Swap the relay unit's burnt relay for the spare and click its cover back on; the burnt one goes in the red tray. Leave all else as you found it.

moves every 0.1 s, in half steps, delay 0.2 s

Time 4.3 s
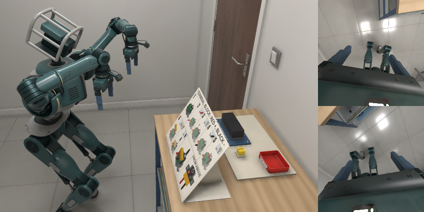C531 R440667528500600500476500403110e384626480 L463667616500600499476499403110e437626686

hold
R500496500 L500498500
R500490500e500490500 L500490500e500490500
R500478500e500476500 L500478500e500476500
R500468500e500466500 L500466500e500464500
R500458500e500460500 L500458500e500460500
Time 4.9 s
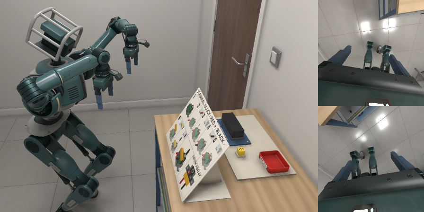C531 R440666528500600500476500403110e384625480 L463666616500600499476499403110e437625686

R500450500e500456502 L500450500e500456498
R500448500e500454502 L500448500e500456498
R500452500e500456502 L500450500e498456498
R500458500e500460500 L500458500e500458500
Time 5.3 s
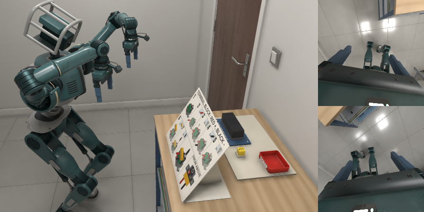C531 R440656527500600500476500403110e384617480 L463656616500600499476499403110e437617686

R500460500e500460500 L500462500e500458500
R500462500e500460498 L500462500e500460500
R500460500e500460500 L500460500e500460500
R500460500e500460500 L500460500e500460500
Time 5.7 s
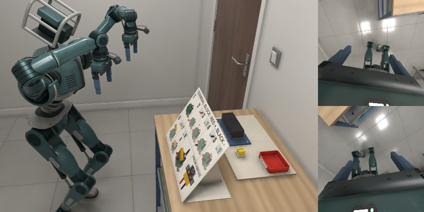C531 R440647528500600500476500403110e384608480 L463647616500600499476499403110e436608686

R500458500e500458500 L500458500e500460500
R500460500e500458500 L500460500e500460500
R500458500e500458500 L500460500e500458500
R500458500e500458500 L500458500e500458500
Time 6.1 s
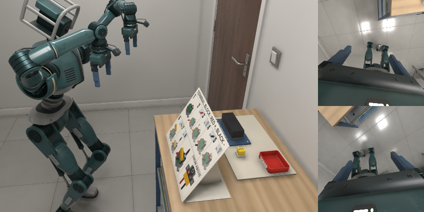C531 R440638528500600500476500403110e384599480 L463638616500600499476499403110e436599686

R500458500e500458500 L500458500e500458500
R500460500e500458500 L500460500e500458500
R500458500e500458500 L500458500e500458500
R500460500e500460500 L500458500e500458500
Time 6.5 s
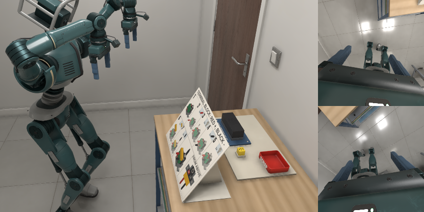C531 R440629528500600500476500403110e384590481 L463629616500600499476499403110e436590686

R500462500e500460500 L500462500e500460500
R500462500e500460500 L500462500e500460500
R500462500e500460498 L500462500e502460500
R500468500e501460496 L500468500e502460502
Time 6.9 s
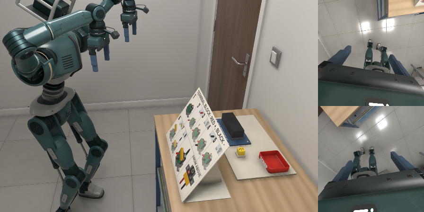C531 R440621528500600500476500403110e384582481 L463621616500600499476499403110e436581686

R500480500e500470498 L500480500e502470502
R500490500 L500490500
hold
L500498500
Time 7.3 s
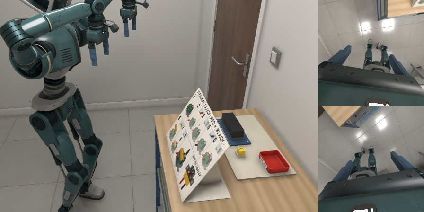C531 R440615528500600500476500403110e384574480 L463615616500600499476499403110e437573686

hold
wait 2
B500499502
B500497505
B499495509
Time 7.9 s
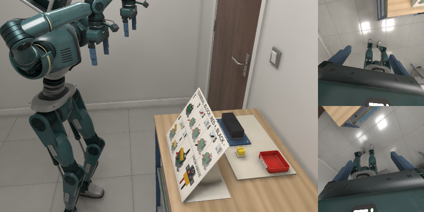C531 R440615528500600500476500403110e384573480 L463615616500600499476499403110e436573686

B499492514
B499489519
B499487523
B499485527
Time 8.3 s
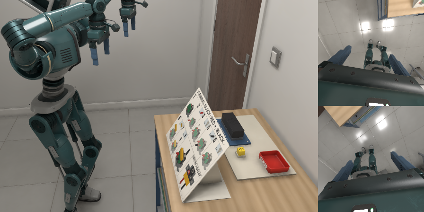C531 R441615528500600500478500402110e386573479 L462615617500600499478499402110e434573686

B499482531
B499480536
B498478539
B498476543
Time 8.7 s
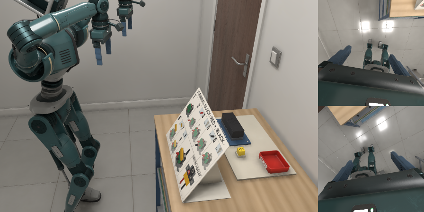C531 R445615528500600500486500401110e394573475 L458615619500600499486499401110e425573685

B498474546
B499472550
B499470553
B499468556
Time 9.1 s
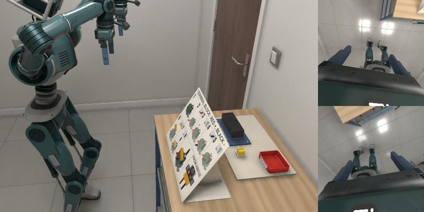C531 R449615529500600500499500400110e405573470 L452615621500600499498499400110e410573683

B498467559
B498466562
B498464564
B498463566
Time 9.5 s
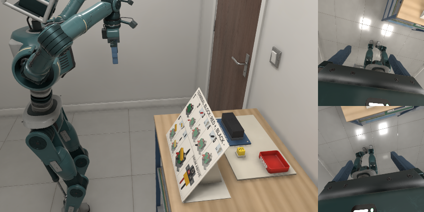C531 R456615532500600500515500401110e422573466 L443615623501600499515499401110e392573677

B499462568
B499461570
B499460571
B498459572
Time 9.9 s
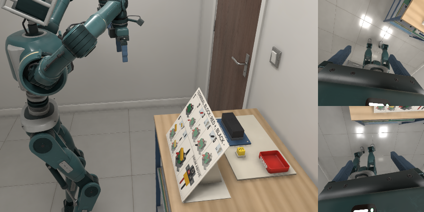C531 R464615537500600500536500407110e448573466 L431615623501600499536499407110e367573663

B498459573
B498459573
B499458574
B499458574
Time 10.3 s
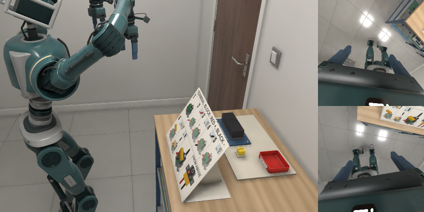C531 R470615543500600500555500417110e469573470 L420615620501600500555499417110e348573645

B499459574
B498459573
B498460572
B498460572
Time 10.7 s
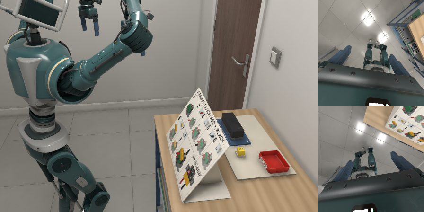C531 R474615550500600500570500429110e485573477 L411615616501600500570499429110e337573630

B499461570
B499461568
B498462566
B498464564
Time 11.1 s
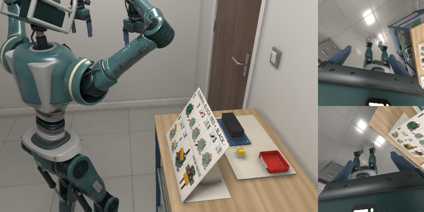C531 R477615558500600500584500445110e503573489 L401615609501600500583499445110e326573607

B498466562
B499467560
B498468556
B498470553
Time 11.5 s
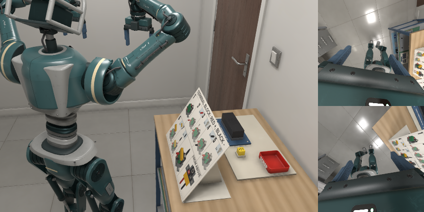C531 R479615567500600500593500464110e520573507 L393615600501600500593499464110e321573580

B498472550
B499474547
B499476543
B499478539
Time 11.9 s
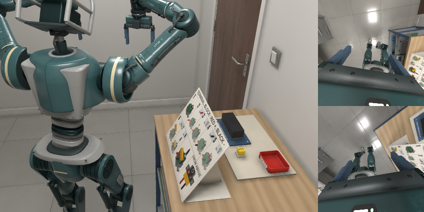C531 R479615572500600500597500477110e527573517 L390615594501600500597499477110e320573566

B498480536
B498482532
B499484528
B499487523
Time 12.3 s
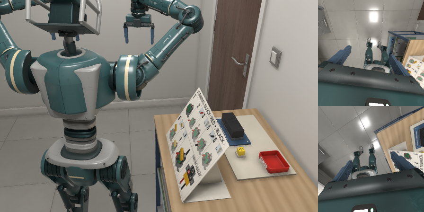C531 R478615578500600500600500490110e533573530 L387615588501600500600499490110e322573550

B499490519
B499492514
B500494510
B500497505
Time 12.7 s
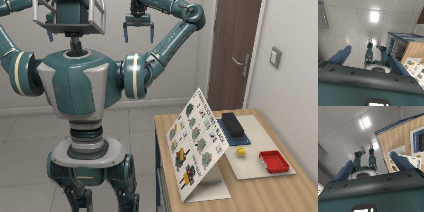C531 R477615580500600500600500496110e535573535 L386615585501600500600499496110e323573544

hold
hold
hold
hold
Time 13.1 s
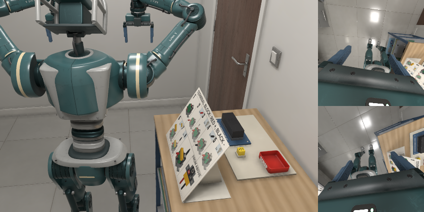C531 R477615581500600500600500498110e536573537 L386615584501600500600499498110e323573542

hold
hold
R502502502500502502500
R503508507499508506500
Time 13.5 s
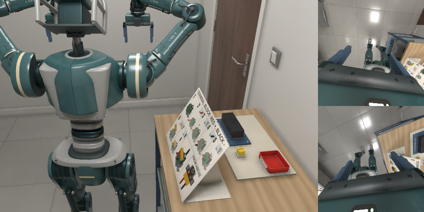C531 R477615581500600500600500498110e536573537 L386615584501600500600499498110e323573542

R508514512496514509500e515524507
R513522517495520513500e523536509
R517528520495526515500e529544508
R522534523492534519500e534552505
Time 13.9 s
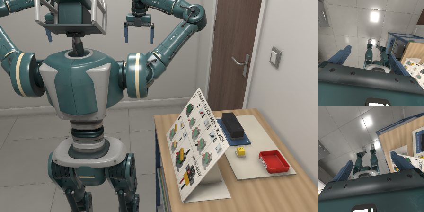C531 R478617583495600498599504491110e539578538 L385615584501600500600499498110e323573542

R529540526489540522500e538562501
R537550530487548524500e542570494
R547558530486554522500e544576486
R556566527484560521500e543578476
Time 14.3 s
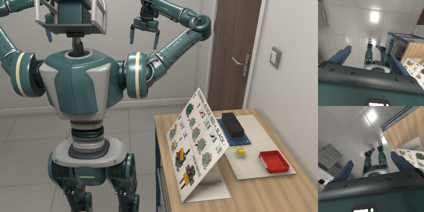C531 R482623587482598496594516469110e544587538 L385615584501600500600499498110e323573542

R567572521480566520500e542574465
R578578516478572520500e540574455
R592586508475578515500e538574442
R602592498473582513500e534568431
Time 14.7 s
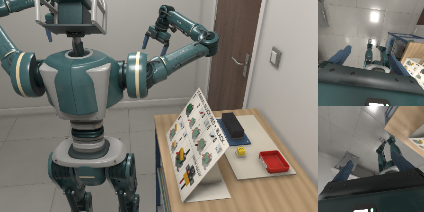C531 R496639593463593495563522425110e555607531 L385615584501600500600499498110e323573542

R613592486472584509500e530554422
R622592471471584504500e523538415
R627588456470584498500
R632582441471584494500
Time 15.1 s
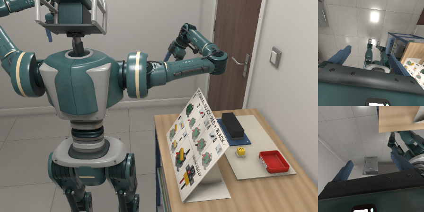C531 R518659591454589503507507400110e562618515 L386615584501600500600499498110e323573542

R635570427471582490500e506502409
R633558416472578486500e498484416 Le498494500
R628544411473572484500e495472424 Le500496498
R623530406475566481500e489464431
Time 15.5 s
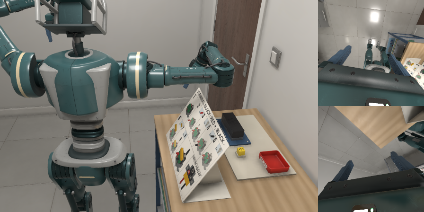C531 R546675578462592510448487416110e563619496 L386614584501600500600499498110e323572542

R614514408480562478500e487458440
R601502412482554478500e485456450
R589492420484548478500e484460456
R577488430488540479500e486462469
